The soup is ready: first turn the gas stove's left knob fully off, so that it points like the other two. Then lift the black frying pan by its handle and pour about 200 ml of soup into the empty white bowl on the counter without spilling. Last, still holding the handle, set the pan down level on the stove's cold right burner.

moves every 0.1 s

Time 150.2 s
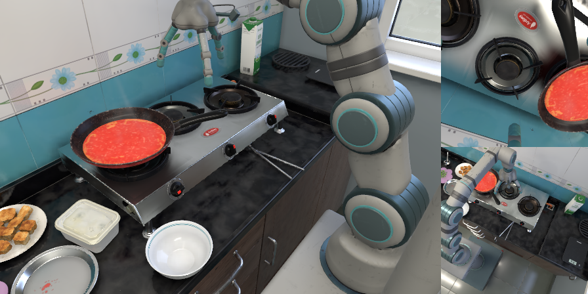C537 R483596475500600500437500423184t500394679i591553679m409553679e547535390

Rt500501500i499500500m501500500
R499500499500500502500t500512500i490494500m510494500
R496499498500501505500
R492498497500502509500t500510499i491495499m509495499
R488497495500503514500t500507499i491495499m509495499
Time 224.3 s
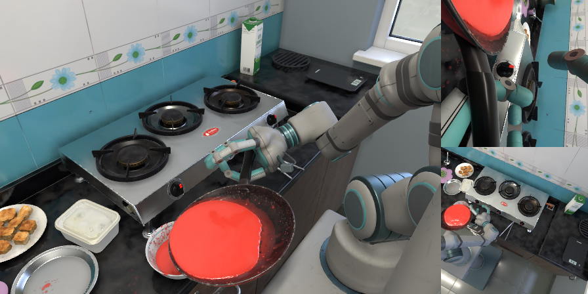C537 R499637407412534467454425547066t500513651i550529679m450529679e579541351

hold
hold
hold
hold
hold
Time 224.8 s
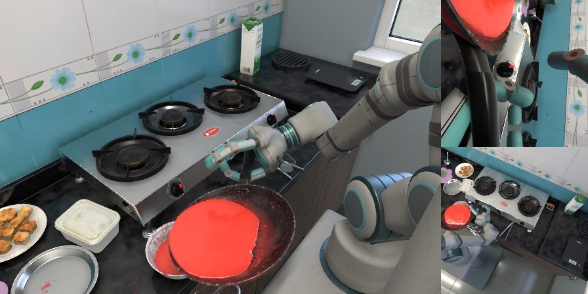C537 R499637407412534467454425547067t500514651i550529679m450529679e579541351

hold
hold
hold
hold
hold
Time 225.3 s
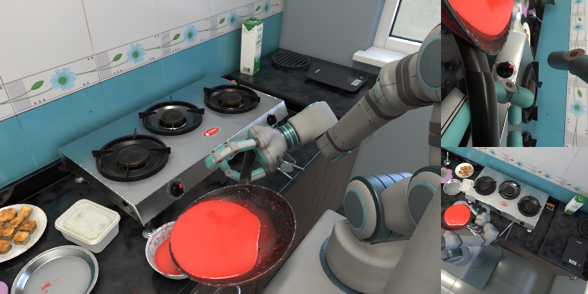C537 R499637407412534467454425547067t500515650i550529679m450529679e579541351

hold
hold
hold
hold
hold
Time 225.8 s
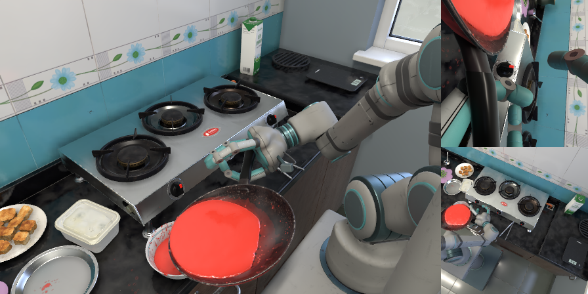C537 R499637407412534467454425547066t500513651i550529679m450529679e579541351

hold
hold
hold
hold
hold
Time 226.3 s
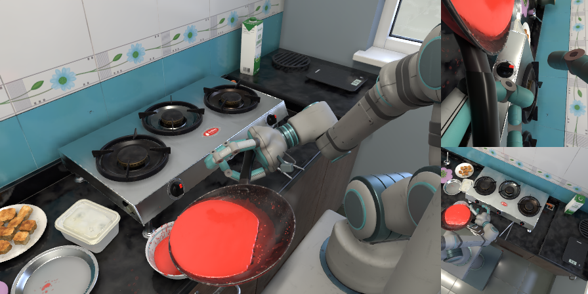C537 R499637407412534467454425547067t500514651i550529679m450529679e579541351

hold
hold
hold
hold
hold
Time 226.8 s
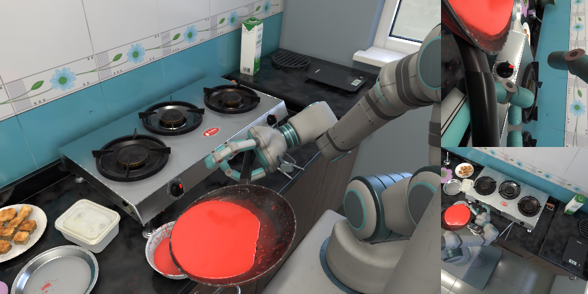C537 R499637407412534467454425547067t500515650i550529679m450529679e579541351

hold
hold
hold
hold
hold
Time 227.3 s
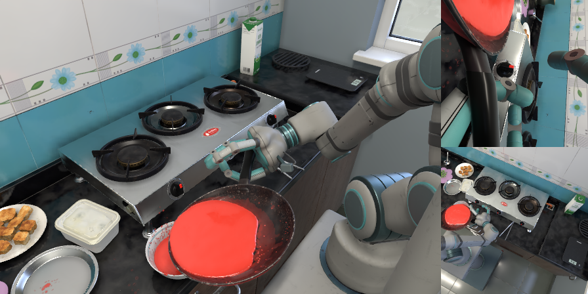C537 R499637407412534467454425547066t500514651i550529679m450529679e579541351

hold
R501497500
hold
R500497499495500500500
R500496499495500501500
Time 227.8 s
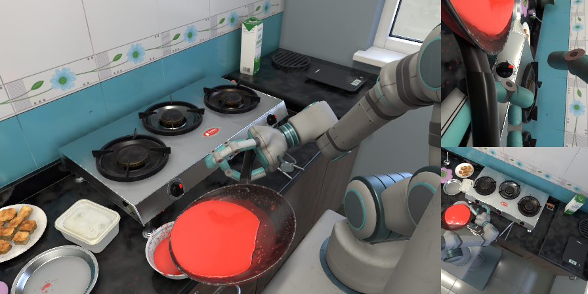C537 R499636407412533467454425547067t500515650i550529679m450529679e579541350

R501496500494500501500
R501496500494499502500
R501495500495499502500
R501495499495500502500
R501495499495500503500
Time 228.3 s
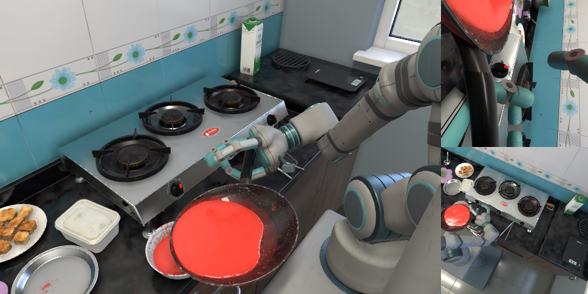C537 R500635407410530467457422546067t500515650i550529679m450529679e579541351

R500495500495499503500e499496507
R500495500495499502500e499496507
R501495499495499502500e499496506
R501496499e499497505
R500497500494499501500e499498505
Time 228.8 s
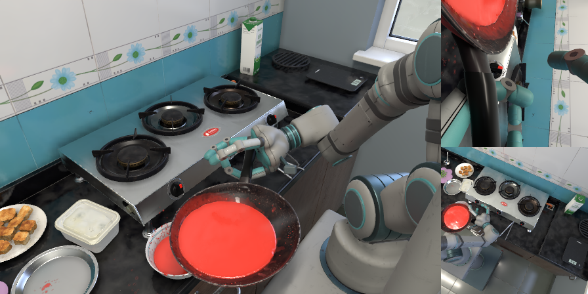C537 R500633407409525466461419544067t500514651i550529679m450529679e579541353

R500497500e499498505
Re500497503
hold
R501498500494500499500
hold
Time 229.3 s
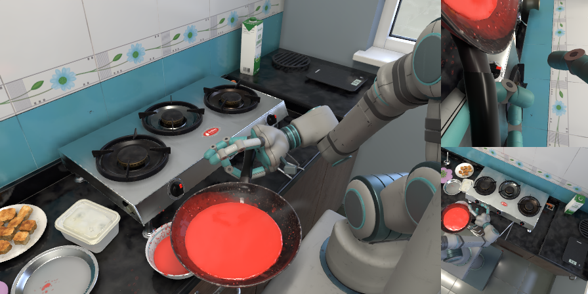C537 R500633407409524466462418544067t500515650i550529679m450529679e579541354

R500498500
hold
hold
hold
hold
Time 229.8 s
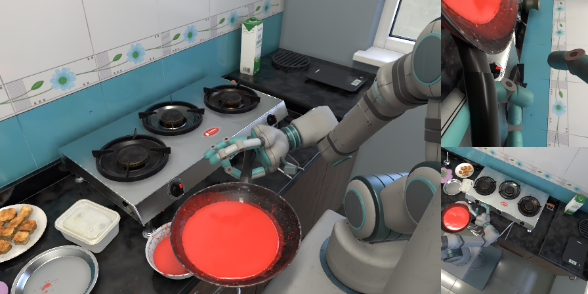C537 R500633407409523466463418544067t500514651i550529679m450529679e579541354

hold
hold
hold
hold
hold
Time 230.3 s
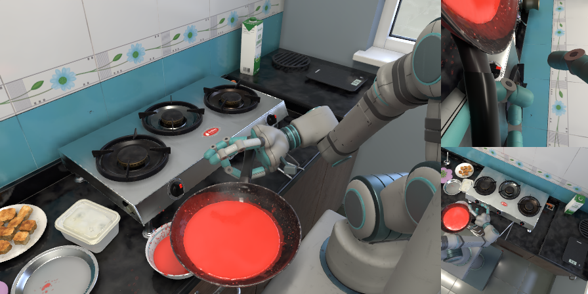C537 R500633407409523466463418544067t500514650i550529679m450529679e579541354

hold
hold
hold
hold
R501497501
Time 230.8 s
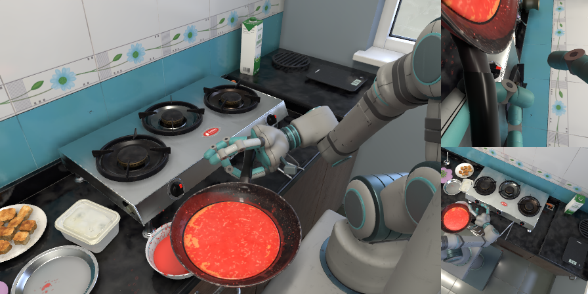C537 R500633407409523466463418544067t500515650i550529679m450529679e579541354

R501496502e500496501
R501494503494501499500e500495501
R502492505e500493502
R502490506494501498500e499494502
R503489507494501498500e500495500
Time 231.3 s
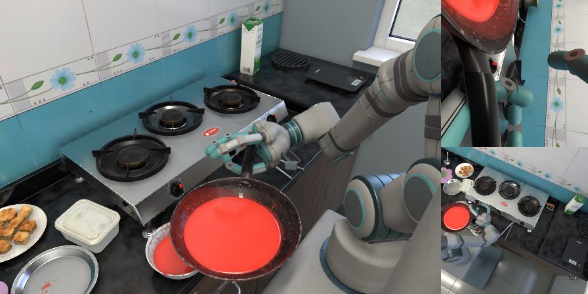C537 R500630408409523467463418544067t500514651i550529679m450529679e579539353

R503488509493502499500e500496499
R503485511e499496500
R504484513494502499500e499493502
R505484515494503499500e499493503
R505484518493503499500e499495505
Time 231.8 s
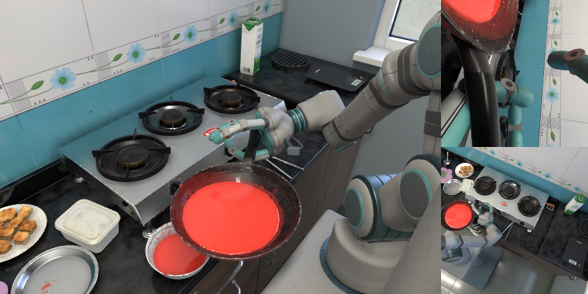C537 R502623415407523471465419547067t500515650i550529679m450529679e578538352

R506484521494503499500e499496508
R507487525494504499500e499496511
R507489528494505499500e499497514
R507490531494505500500e499498517
R508491533494505500500e500499519
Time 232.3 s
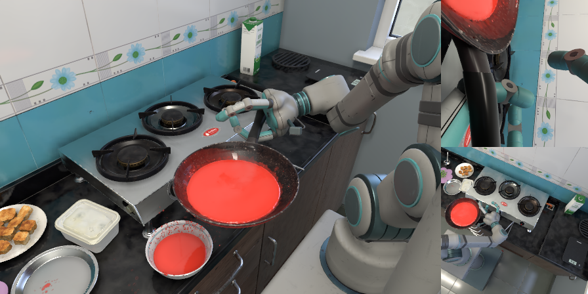C537 R505617430405523478469419549068t500515650i550529679m450529679e578537358

R509494536494506499500e500499522
R510495539494507499500e501499523
R510496541494507499500e501501525
R510497541494507499500e502502525
R510497541494507499500e502502525
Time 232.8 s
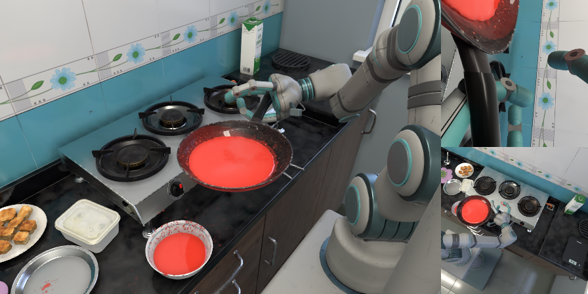C537 R510616451403523489474419553067t500514651i550529679m450529679e578537370

R511497541494507500500e503502524
R510497541494507500500e503503523
R510497540494507500500e503504522
R510497540495508500500e503504522
R510498539495508500500
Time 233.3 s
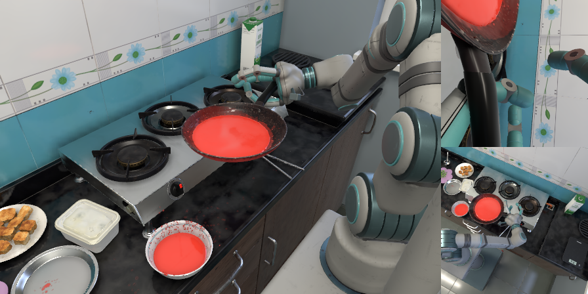C537 R516615474403524501481419555067t500515650i550529679m450529679e580540383

R509498539494507500500
R509498538494507500500
R509498538494507501500
R509498538494507501500
R509498537495507501500
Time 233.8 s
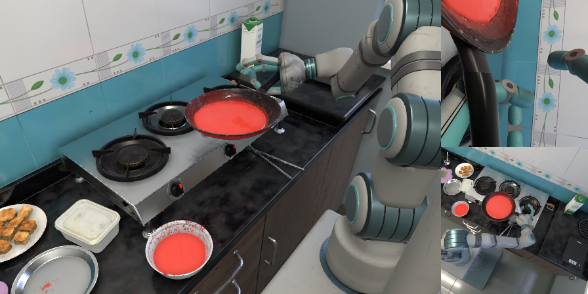C537 R520616496404524512487419557068t500516650i550529679m450529679e581543395

R509498537495507501500
R509498537495507501500
R509498536494507501500
R509499536494507502500
R508498536495507502500
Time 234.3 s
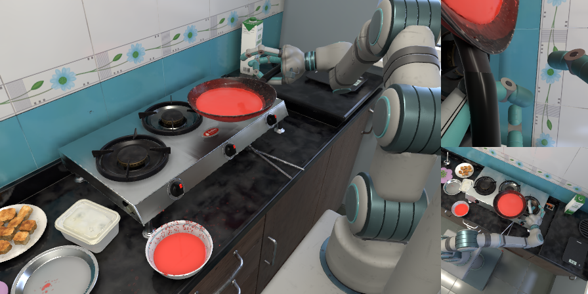C537 R525616517406525523493419558067t500514650i550529679m450529679e583548405

R508499536495506502500
R508498536495506502500
R508498535495507502500
R508498533495507502500
R507498530495506502500
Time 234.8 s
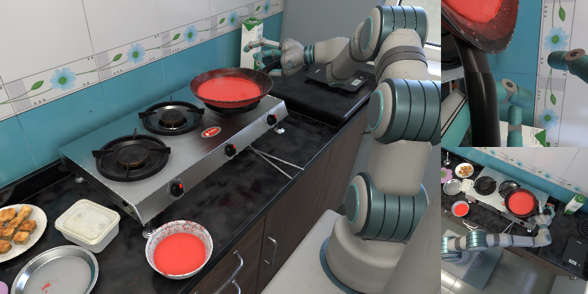C537 R529617537409525533499419558067t500515650i550529679m450529679e584554416

R506497527495505502500
R505498522495505502500
R505497519495504503500
R504497516495503503500
R503497513495503503500
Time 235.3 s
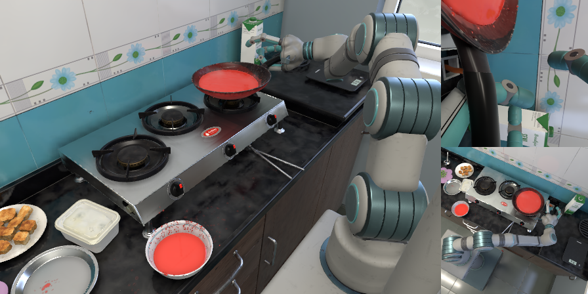C537 R532618550412526539502419558067t500515650i550529679m450529679e584559422

R502497508
R501497505495502503500
hold
R500497500496500505500
R500498499496500506500
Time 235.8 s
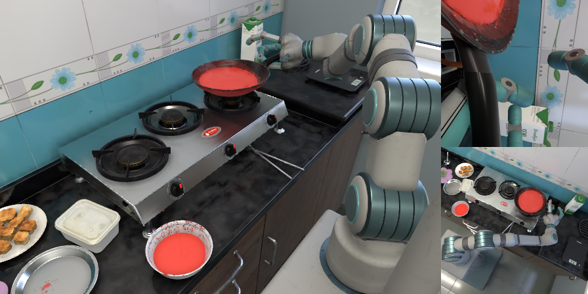C537 R532617553412525541504418558067t500514650i550529679m450529679e584560423

hold
hold
R501497500495500504500
hold
R500497499495500504500
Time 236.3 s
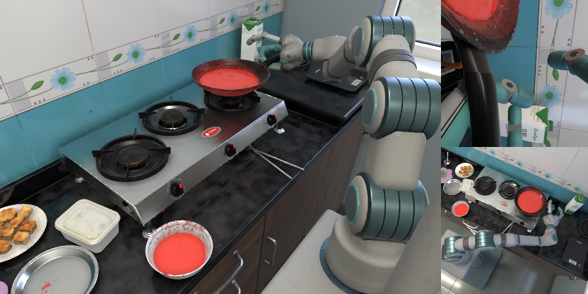C537 R533618553412523541506418558068t500515650i550529679m450529679e584561423

R500497499
hold
hold
hold
hold
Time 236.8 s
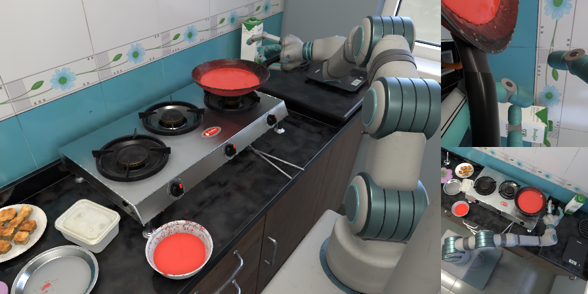C537 R533618553412522541506418557067t500515650i550529679m450529679e584561423

hold
hold
hold
R500497499495500504500
hold
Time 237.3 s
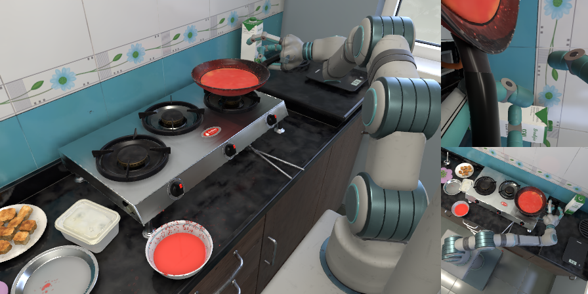C537 R533618553412522541506418557067t500514650i550529679m450529679e584561423

hold
R501499500
hold
R501500500
R501501500
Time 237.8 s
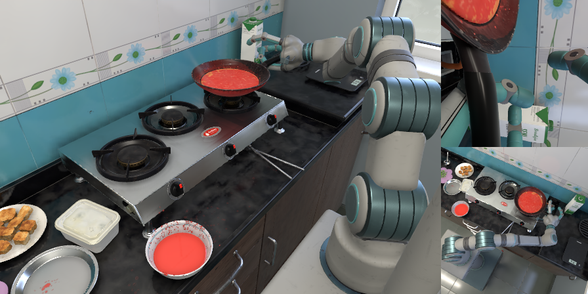C537 R533618553412521541507418557068t500515650i550529679m450529679e584561424

R501504500495500504500
R501505500496500505500
R501505501
R501504501
R501503500497500503500
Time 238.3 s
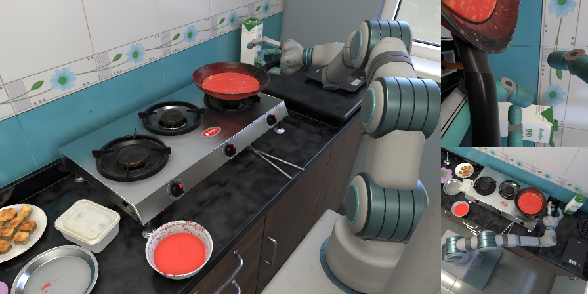C537 R533622553411520541508418556067t500514651i550529679m450529679e585564425

R501502499498500502500
R501501499499500500500
R501500499500499499500
R501501499502498498500
R501502498504498497500
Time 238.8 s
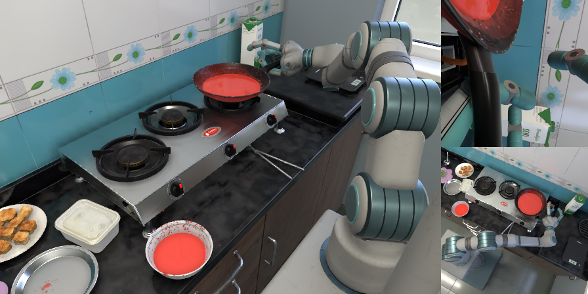C537 R533623553411520542505415552069t500518648i550529679m450529679e585564425

R501502498505498496500
R500504499511498492500
R501502499510499492500
R500503499506499494500
R500503499503499497500
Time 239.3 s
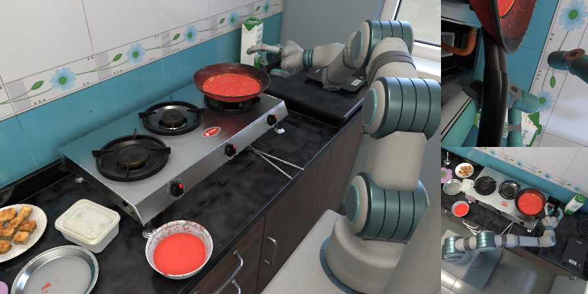C537 R534624553413523543494407536071t500521645i550529679m450529679e585563424

R500502499502499498500
R500500500501500499500
hold
hold
hold
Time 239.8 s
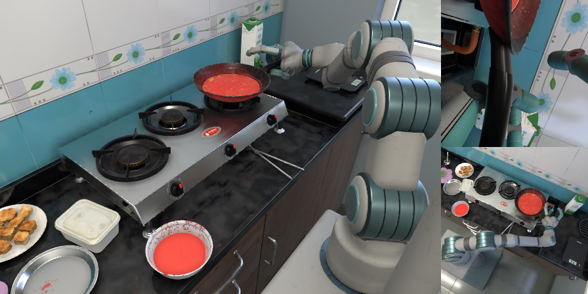C537 R534624553413523543492407535071t500521645i550529679m450529679e585563424

Rt500492510
Rt500488511
Rt500491504
Rt500491504
Rt500490504
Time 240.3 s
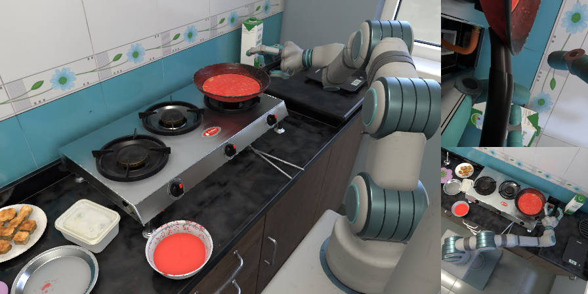C537 R534624553413523543492407535063t500509654i550529679m450529679e584563424

Rt500491503
Rt500490503
Rt500490503
Rt500489504
Rt500488505
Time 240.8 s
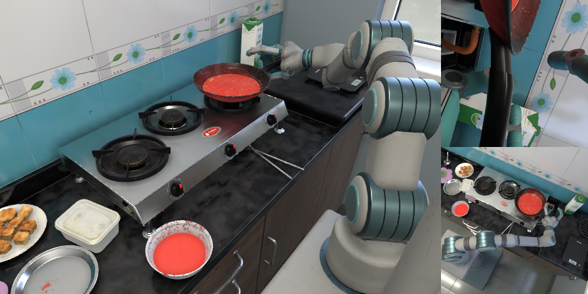C537 R534624553413523543492407535063t500492660i550529679m450529679e584563424

Rt500487505
Rt500487505
Rt500481508
Rt500473512
Rt500473509
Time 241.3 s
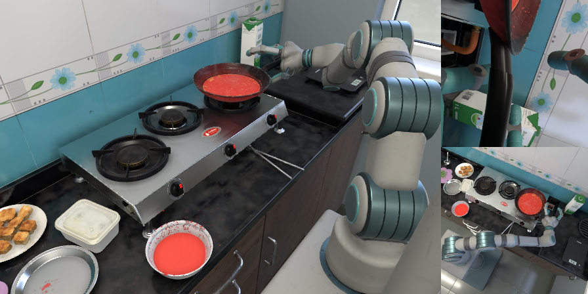C537 R534624553413523543492407535081t500464673i550529679m450529679e584563424

Rt500473506
hold
hold
hold
hold
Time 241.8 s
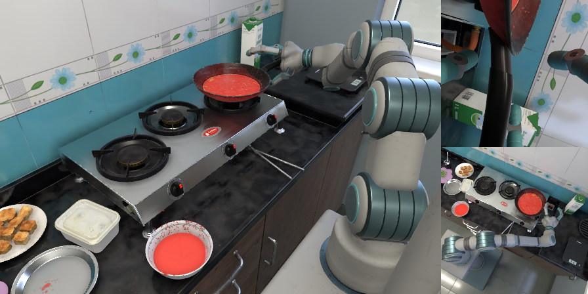C537 R534624553413523543492407535099t500438679i550529679m450529679e584563424

hold
hold
R503499498
R507498496
R514496493
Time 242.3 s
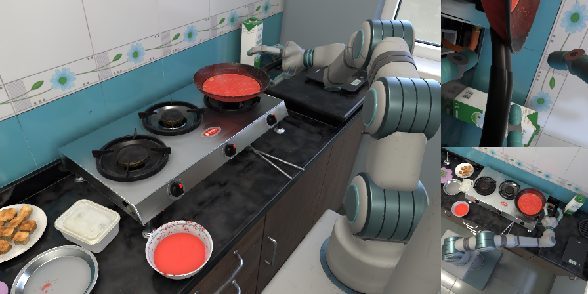C537 R535624552413523543492407535099t500438679i550529679m450529679e585562423

R519495491
R523494489
R526493487
R527493486
R527492487
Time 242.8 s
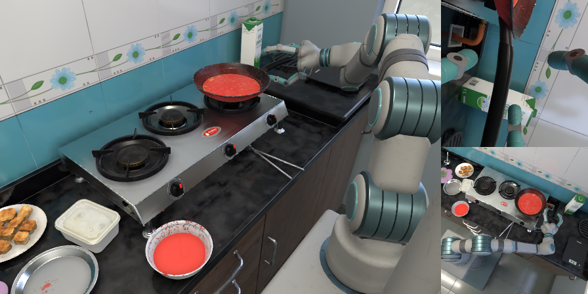C537 R547621546413523543492407535099t500438679i550529679m450529679e590558419

R527491487
R527487487
R526485487
R524482488
R521482489
